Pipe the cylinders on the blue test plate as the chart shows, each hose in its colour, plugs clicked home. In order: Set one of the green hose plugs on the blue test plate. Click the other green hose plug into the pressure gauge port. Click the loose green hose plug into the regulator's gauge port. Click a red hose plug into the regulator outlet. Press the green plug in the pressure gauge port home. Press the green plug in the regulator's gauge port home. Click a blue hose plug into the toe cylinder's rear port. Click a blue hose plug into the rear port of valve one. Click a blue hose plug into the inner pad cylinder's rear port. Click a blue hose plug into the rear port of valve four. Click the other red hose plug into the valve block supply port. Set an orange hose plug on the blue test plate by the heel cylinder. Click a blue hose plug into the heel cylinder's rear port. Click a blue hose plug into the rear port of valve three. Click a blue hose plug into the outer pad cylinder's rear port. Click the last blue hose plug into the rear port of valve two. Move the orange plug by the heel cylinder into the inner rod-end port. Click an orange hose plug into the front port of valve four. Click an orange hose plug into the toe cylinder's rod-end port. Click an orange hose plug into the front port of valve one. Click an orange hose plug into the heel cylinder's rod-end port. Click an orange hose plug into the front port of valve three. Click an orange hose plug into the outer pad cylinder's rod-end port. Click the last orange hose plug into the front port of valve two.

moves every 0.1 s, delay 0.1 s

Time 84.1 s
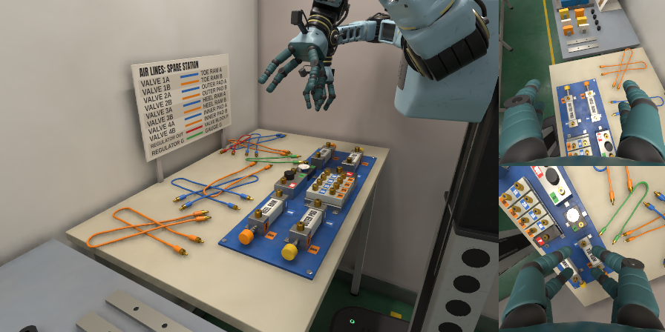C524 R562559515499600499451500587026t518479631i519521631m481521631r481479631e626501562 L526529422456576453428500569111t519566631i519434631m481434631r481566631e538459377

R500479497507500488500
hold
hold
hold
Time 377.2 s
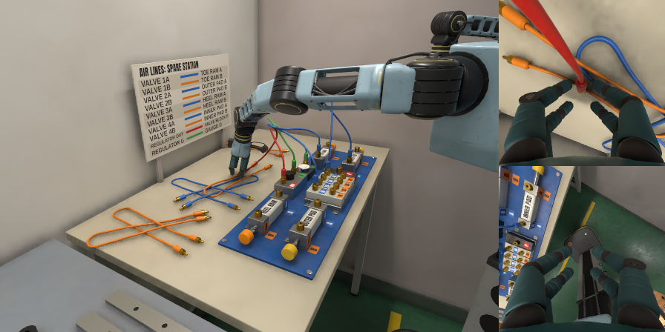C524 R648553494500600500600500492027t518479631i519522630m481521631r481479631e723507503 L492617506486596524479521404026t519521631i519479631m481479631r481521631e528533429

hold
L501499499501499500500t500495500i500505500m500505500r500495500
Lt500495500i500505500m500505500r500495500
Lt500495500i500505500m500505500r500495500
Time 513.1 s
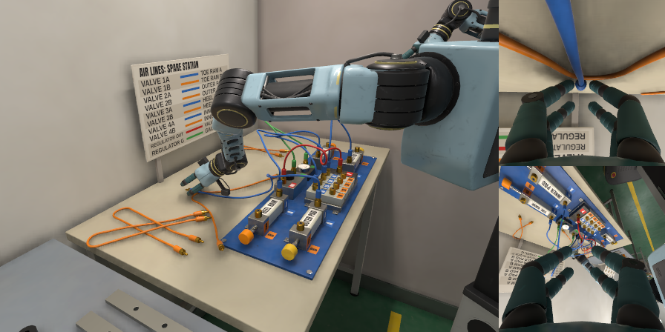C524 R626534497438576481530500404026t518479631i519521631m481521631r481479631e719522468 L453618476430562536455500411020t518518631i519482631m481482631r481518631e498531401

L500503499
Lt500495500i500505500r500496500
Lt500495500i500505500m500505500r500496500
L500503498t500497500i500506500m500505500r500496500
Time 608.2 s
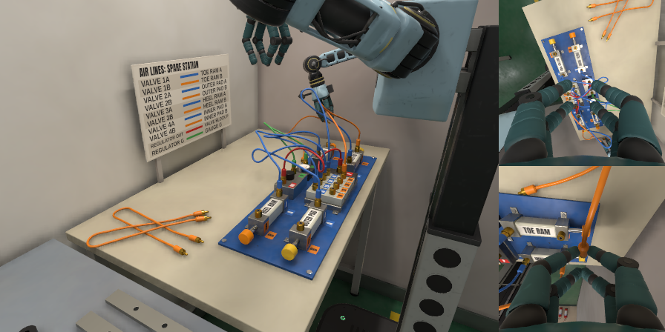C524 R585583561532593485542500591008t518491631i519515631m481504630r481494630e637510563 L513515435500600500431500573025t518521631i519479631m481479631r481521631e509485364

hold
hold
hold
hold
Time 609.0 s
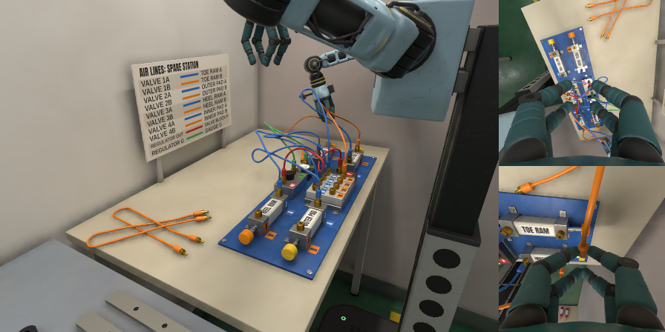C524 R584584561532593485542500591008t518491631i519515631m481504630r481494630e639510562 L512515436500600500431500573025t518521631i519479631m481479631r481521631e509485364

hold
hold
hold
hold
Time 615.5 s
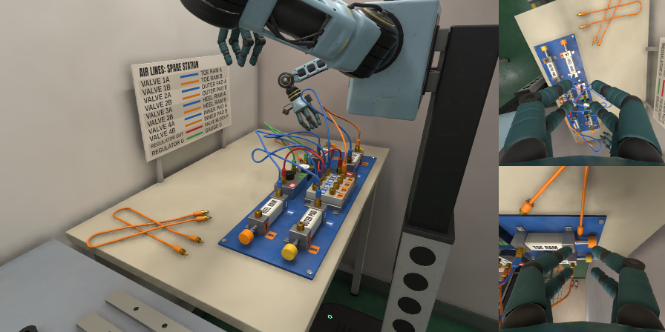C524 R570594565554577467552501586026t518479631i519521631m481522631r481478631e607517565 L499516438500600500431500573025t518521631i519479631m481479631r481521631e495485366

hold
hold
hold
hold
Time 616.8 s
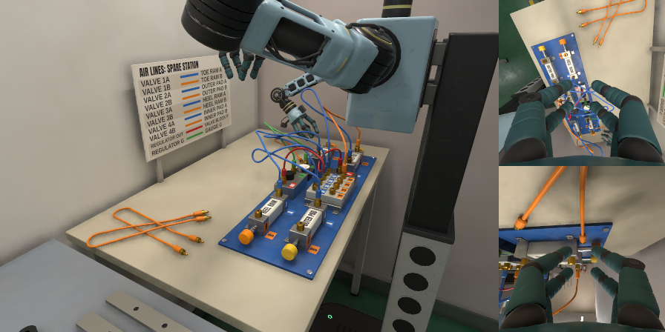C524 R569604565560568458558500582026t518479631i519521631m481521631r481479631e598530562 L499524438500600500431500573025t518521631i519479631m481479631r481521631e495494366

hold
hold
hold
hold
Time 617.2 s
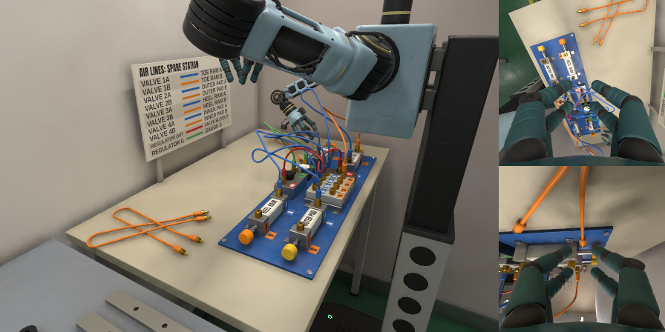C524 R569606565560568458558500582026t518479631i519521631m481521631r481479631e599531562 L499525438500600500431500573025t518521631i519479631m481479631r481521631e495495366

R500502500
R500505500
R499510501 L501500499
R499516501
R501521500
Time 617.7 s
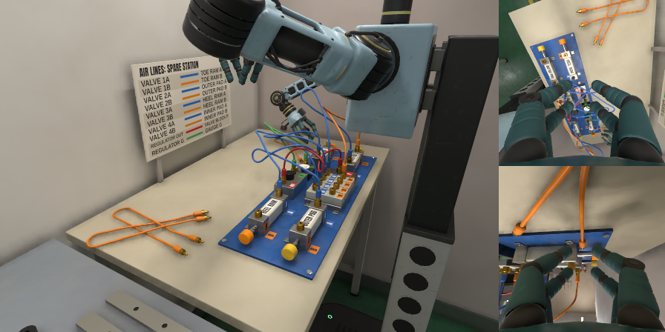C524 R569607566560568458558500582026t518479631i519521631m481521631r481479631e598532562 L499525438500600500431500573025t518521631i519479631m481479631r481521631e495495366

R503523498501499500500
R506520496
R507515495
R507509495
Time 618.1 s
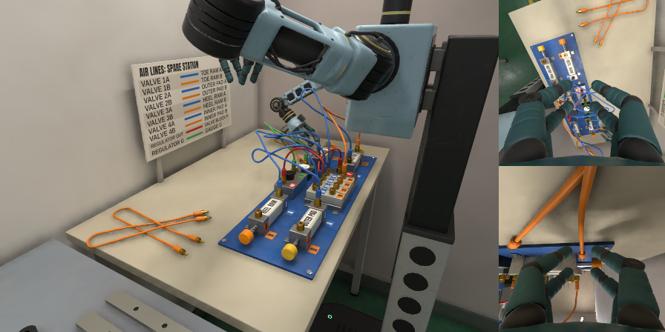C524 R569614565560568458557500582026t518479631i519521631m481521631r481479631e595536560 L499526438500600500431500573025t518521631i519479631m481479631r481521631e495495366

R505505496500500500500
hold
hold
R501500499
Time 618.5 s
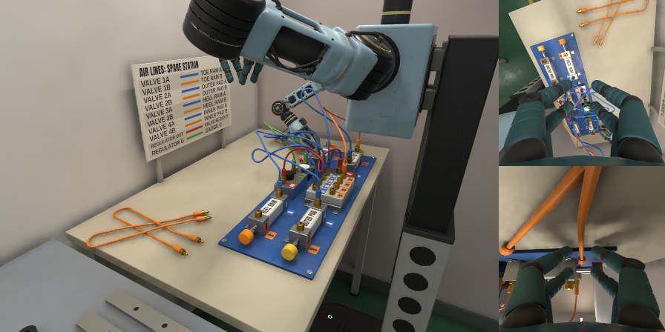C524 R571617564560568458557500582026t518479631i519521631m481521631r481479631e596537560 L499526438500600500431500573025t518521631i519479631m481479631r481521631e495495366

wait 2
Rt500505500i500495500m500495500r500505500
R500499500
Rm500495500r500505500
Rt500505500i500495500m500495500r500505500
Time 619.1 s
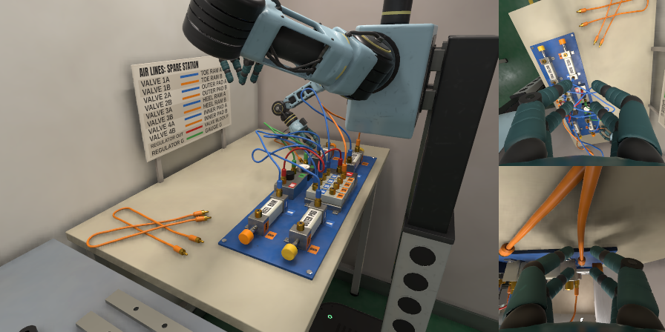C524 R571617564560568458557500582020t518482631i519518631m481519631r481481631e596537560 L499526438500600500431500573025t518521631i519479631m481479631r481521631e495495366

Rt500505500i500495500m500495500r500505500
Rm500495500r500505500
Rt500505500i500495500m500495500r500505500
Rt500505500i500495500m500495500r500505500
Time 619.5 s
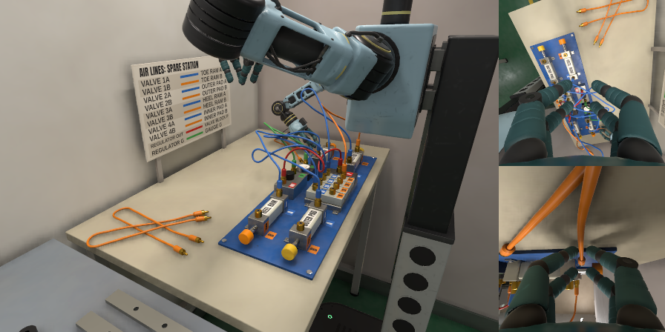C524 R571617565560568458557500582009t518488631i519513631m481513631r481487631e596537560 L499526438500600500431500573025t518521631i519479631m481479631r481521631e495495366

Ri500495500m500495500r500505500
Rt500505500i500495500m500495500r500505500
Rt500506500i500494500m500495500r500505500
Rt500507499i500493499m500495500r500505500
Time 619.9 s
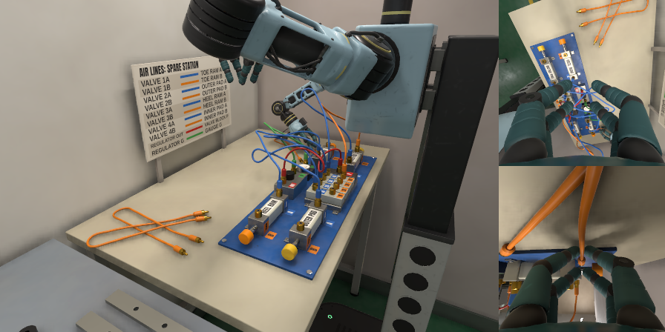C524 R571617565560568458557500582003t518491632i519510632m481508631r481492631e596537560 L499526438500600500431500573025t518521631i519479631m481479631r481521631e495495366

Rt500502499i500497499m500494500r500506500
R500499500m500493499r500507499
R495499503t500517492i500477488m500480489r500520489
R489499506t500529482i500461472m500464471r500536472
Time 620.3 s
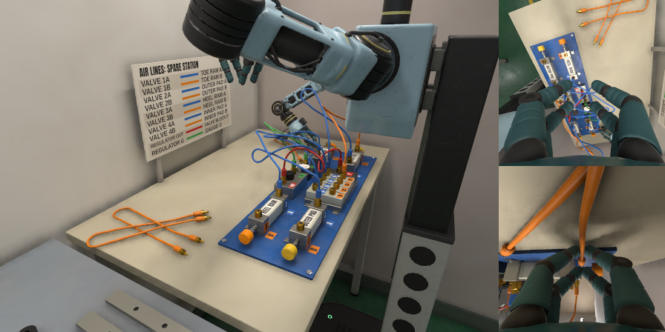C524 R571617565560568458557500582003t518491633i519510633m481506633r481494633e595537560 L499526438500600500431500573025t518521631i519479631m481479631r481521631e495495366

R485499509t500537473i500452456m500455455r500545455
R483498511m500456456r500544456
R483498512i500455459r500543457
R484498511t500534475m500457457
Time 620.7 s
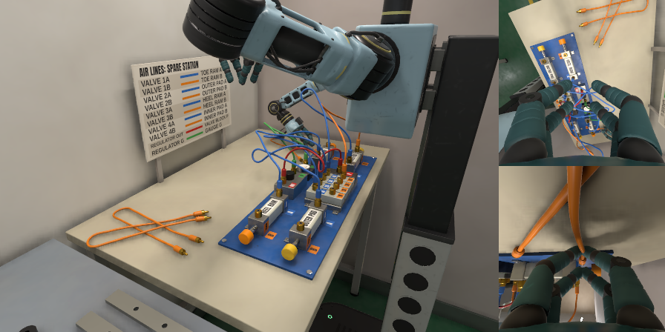C524 R566617568560568458557500582000t519494631i519506631m481504632r481496632e589539557 L499526438500600500431500573025t518521631i519479631m481479631r481521631e495495366

R489499507
hold
Rt499533475i500455458
hold
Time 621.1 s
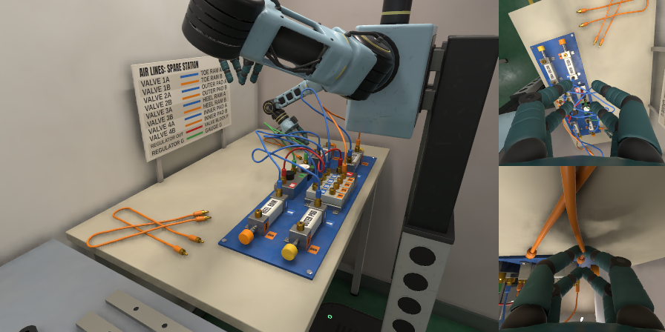C524 R562617571560568458557500582000t520495631i519507631m481505632r481496632e582542552 L499526438500600500431500573025t518521631i519479631m481479631r481521631e495495366

hold
hold
Rr500543458
R501498498t499524483i500463471m500465470r500534470
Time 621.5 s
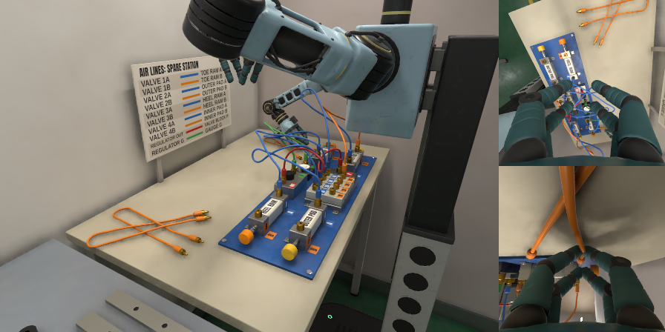C524 R562617571560568458557500582000t520495631i519507631m481505632r481496632e581542552 L499526438500600500431500573025t518521631i519479631m481479631r481521631e495495366

Rt499504495i500487491m500489491r500510491
Rt499487500i500510499m500513499r500487499
R502499499t499484501i500514500m500516500r500484500
R503498498t499483501i500515500m500515501
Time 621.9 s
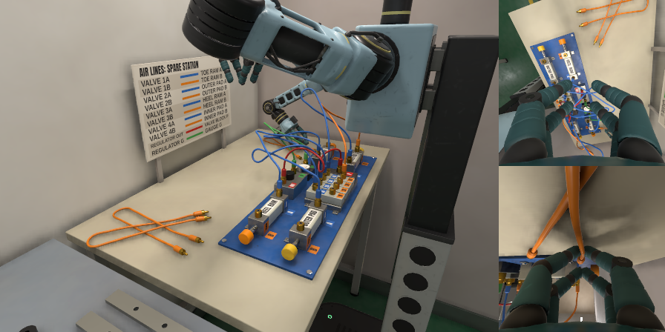C524 R562616571560568458557500582001t519492629i519509631m481506630r481494630e582541553 L499526438500600500431500573025t518521631i519479631m481479631r481521631e495495366

R505494496t500491501i500510501
R508489494t500498500i500503500
R511485492t500502500
R512484492
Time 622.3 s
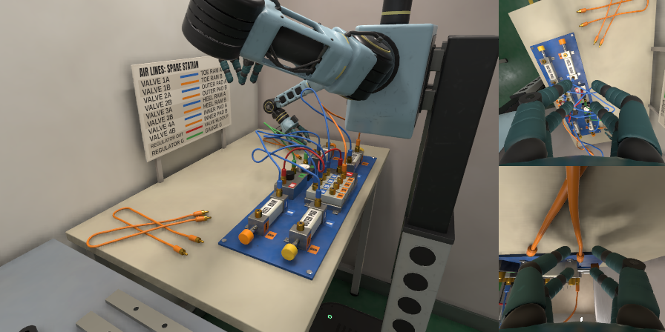C524 R563615570560568459557500582029t518477631i519522631m481520631r481480631e585540555 L499526438500600500431500573025t518521631i519479631m481479631r481521631e495495366

R509487494
hold
hold
R501499498
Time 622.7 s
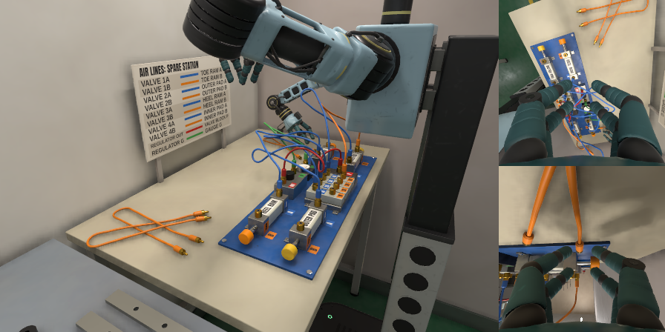C524 R566611568560568459557500582027t518479631i519522631m481521631r481479631e591536559 L499526438500600500431500573025t518521631i519479631m481479631r481521631e495495366

hold
hold
hold
R504500497
R507501494
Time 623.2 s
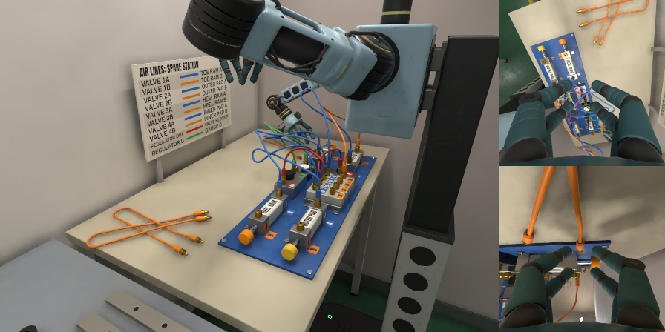C524 R566611568560568458557500582027t518479631i519522631m481521631r481479631e592536559 L499526438500600500431500573025t518521631i519479631m481479631r481521631e495495366

R512504490500501500500
R516507486500502500500
R517510486500503500500
R514512488
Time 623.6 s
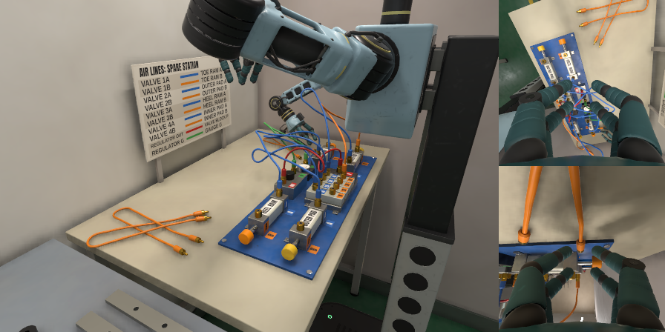C524 R568612565560568458558500582027t518479631i519522631m481521631r481479631e595535561 L499526438500600500431500573025t518521631i519479631m481479631r481521631e495495366

R509511493
R504509496500501500500
hold
R501502499
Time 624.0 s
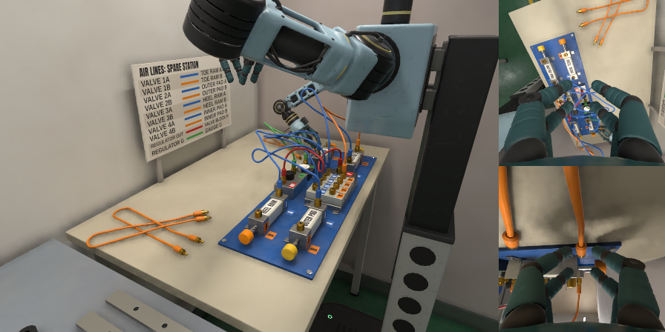C524 R572616562559568457559500580027t518479631i519522631m481521631r481479631e598536561 L499526438500600500431500573025t518521631i519479631m481479631r481521631e495495366

hold
hold
hold
hold
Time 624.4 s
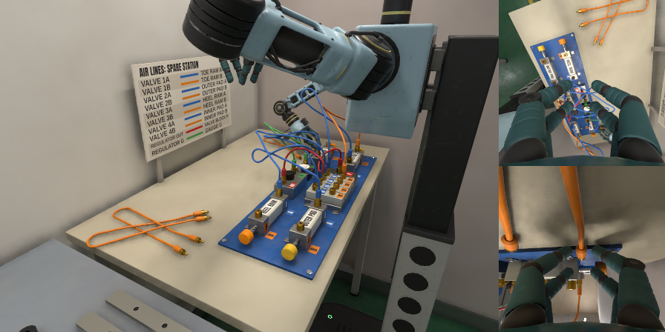C524 R572617562559568457560500580027t518479631i519522631m481521631r481479631e598537561 L499526438500600500431500573025t518521631i519479631m481479631r481521631e495495366

Rt500505500i500495500m500495500r500505500
hold
Ri500495500m500495500
Rt500505500i500495500m500495500r500505500
Ri500495500m500495500r500505500
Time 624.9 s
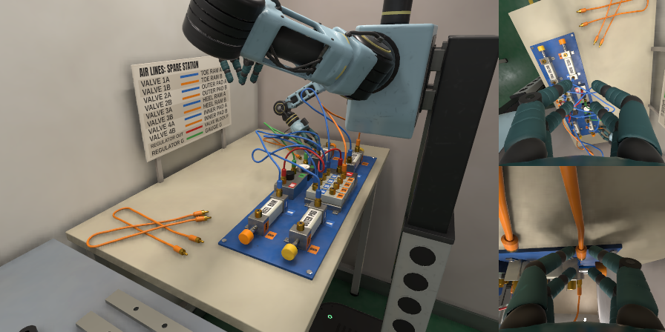C524 R572617562559568457560500580017t518484631i519517631m481516631r481483631e598537561 L499526438500600500431500573025t518521631i519479631m481479631r481521631e495495366

Rt500505500i500495500m500495500r500505500
Rt500499500i500499500m500495500r500505500
Rt500499500m500495500r500505500
Ri500500499m500495500r500505500
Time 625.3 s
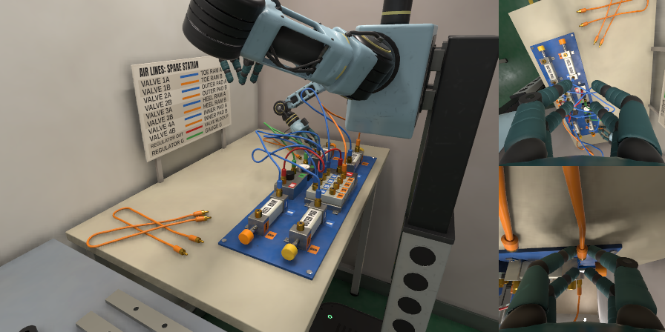C524 R572617562559568457560500580013t518486631i519515632m481511631r481489631e598537561 L499526438500600500431500573025t518521631i519479631m481479631r481521631e495495366

R500499499m500495500r500505500
R500497499m500495500r500505500
R501493499500500501500t500513494i500480491m500482490r500517490
R502481498502497504500t500526486i500463477m500467475r500533475
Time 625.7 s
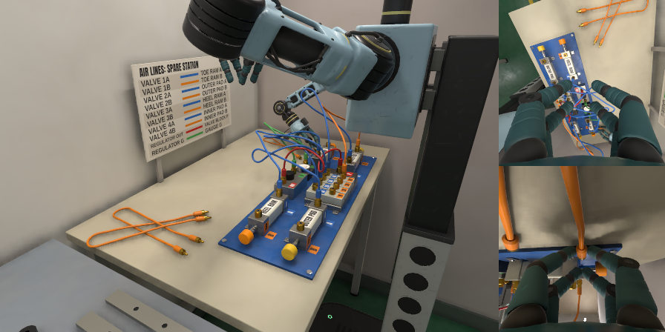C524 R572616562559568457560500580014t518485631i519515631m481507632r481493632e598537561 L499526438500600500431500573025t518521631i519479631m481479631r481521631e495495366

R504470498505494508500t500533478i500455463m500458459r500542460
R507465496511486517500t500531480i500456464m500460461r500541462
R511466495515480526500m500460462
R512470493516475534500r500540462
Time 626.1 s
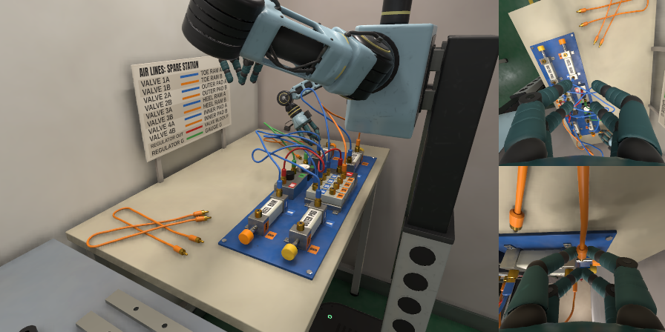C524 R573608562554578468551500586008t518489629i519512630m481504630r481495630e607530564 L499526438500600500431500573025t518521631i519479631m481479631r481521631e495495366

R513473492515473538500
R513477493512472540500
R514480493509472541500
R514482493506472541500e587485456
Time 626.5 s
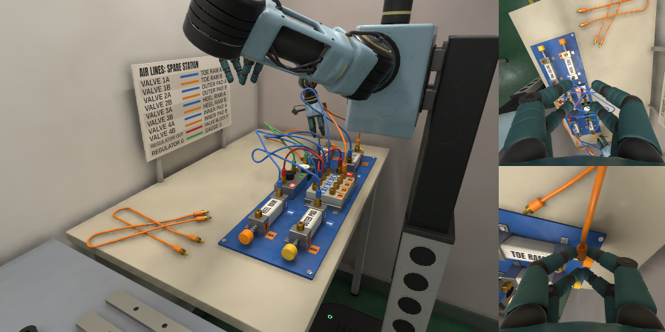C524 R577600561520598495523500597007t518489629i519512630m481504630r481495630e634521563 L499526438500600500431500573025t518521631i519479631m481479631r481521631e495495366

R514484493502471542500e584488445
R515486491499471542500e573492438
R515489489495472542500e561497436
R515493485492473542500e545506442
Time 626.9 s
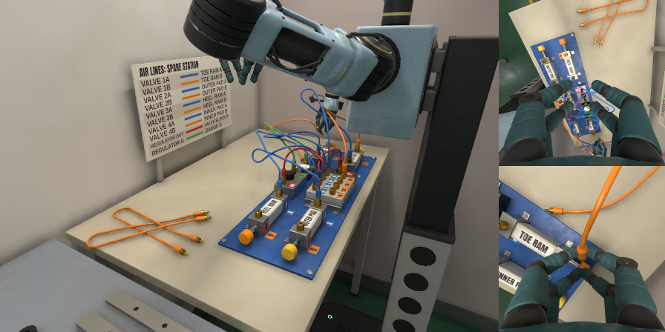C524 R580595559475597496489501599007t518489629i519512630m481504630r481495630e662517546 L499525438500600500431500573025t518521631i519479631m481479631r481521631e495496366

R515498483490474540500t501529482i500456463e534516450
R515501479492480532500
R514503477494487522500
R511503480
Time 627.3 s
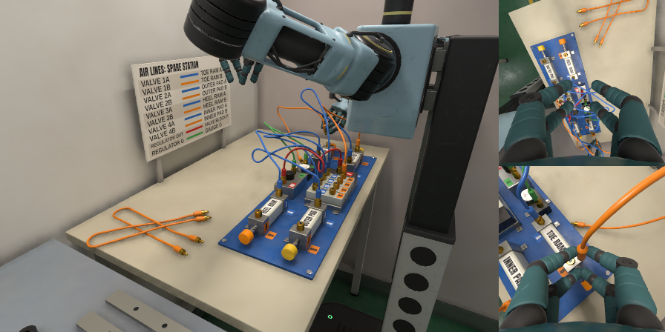C524 R584594553442578476462500593007t519489629i519512630m481504630r481495630e675520529 L499526438500600500431500573025t518521631i519479631m481479631r481521631e495496366

R507502486
R504500492
R502500496499499500500
hold
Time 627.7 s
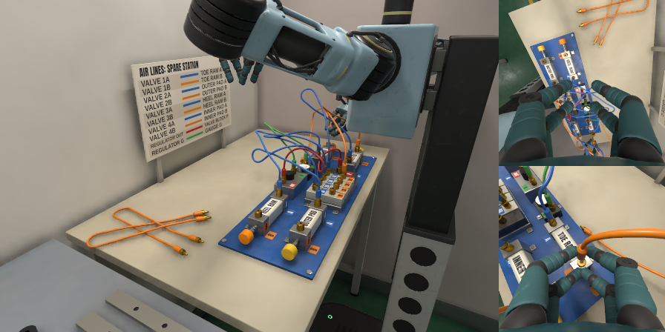C524 R586595548438573473459499591007t519489629i519512630m481504630r481495630e677522523 L499526438500600500431500573025t518521631i519479631m481479631r481521631e495496366

hold
hold
hold
hold
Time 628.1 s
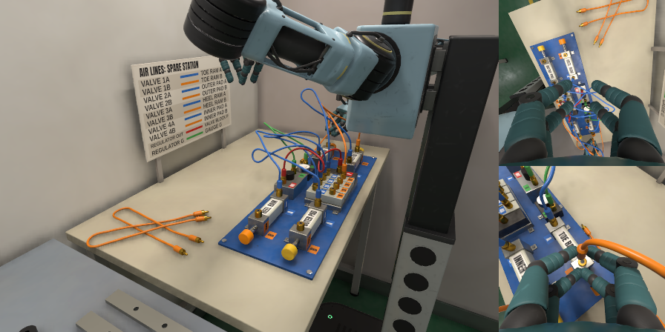C524 R587595548438573472458500591007t519489629i519512630m481504630r481495630e677522523 L499526438500600500431500573025t518521631i519479631m481479631r481521631e495496366

hold
hold
Rt499529482i501456462
hold
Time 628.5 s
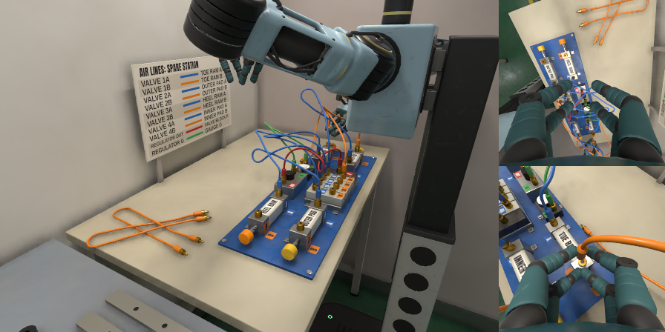C524 R587595548438573472458500591008t519489629i519512630m481504630r481495630e677522524 L499526438500600500431500573025t518521631i519479631m481479631r481521631e495496366

hold
hold
R502499501 B500501500
R503499503 B500504500
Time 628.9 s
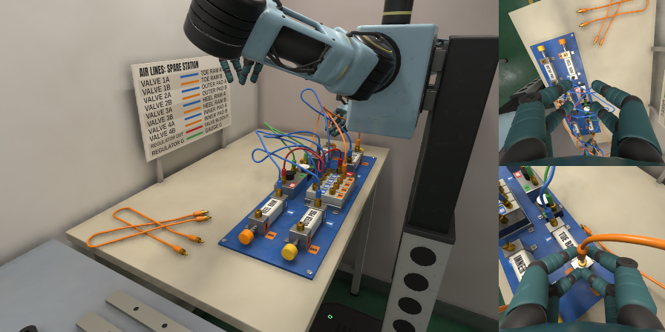C524 R587595548438573472458500591008t519489629i519512630m481504630r481495630e677522524 L499526438500600500431500573025t518521631i519479631m481479631r481521631e495496366

R505499506 B500508500
R506499508e501506497 B500511500
R507499510e501512495 B500512500
R508499512e501518493 B500513500
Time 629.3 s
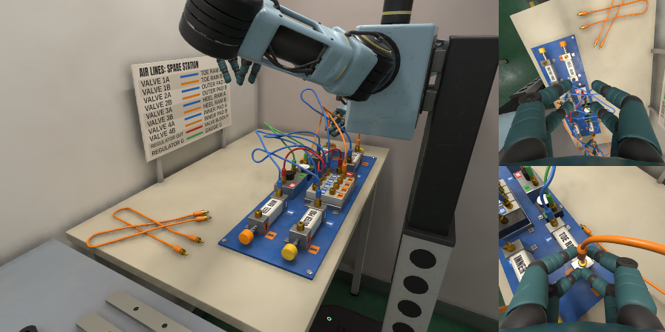C524 R586595548438573472458500591008t519489629i519512630m481504630r481495630e676522521 L497526435500600500431500573025t518521631i519479631m481479631r481521631e494496364

R510499515e500522492 B500514500
R510500515t500529483i501455461e499522493 B500514500
R509500513e499520493 B500513500
R508500511e498519494 B500511500
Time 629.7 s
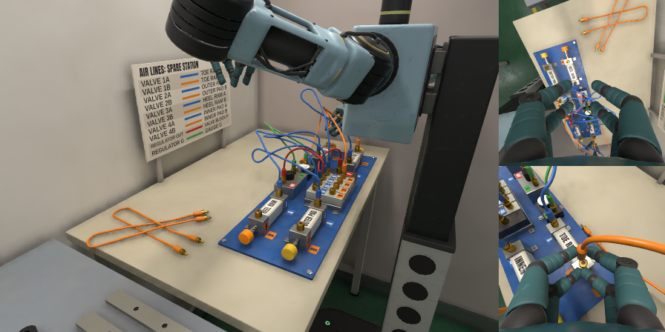C524 R586595547438573472458500591008t519489629i519512630m481504630r481495630e673529513 L494526430500600500431500573025t518521631i519479631m481479631r481521631e491496359

R506499509e498516495 B500508500
R505499507 B500505500
R503500504
hold
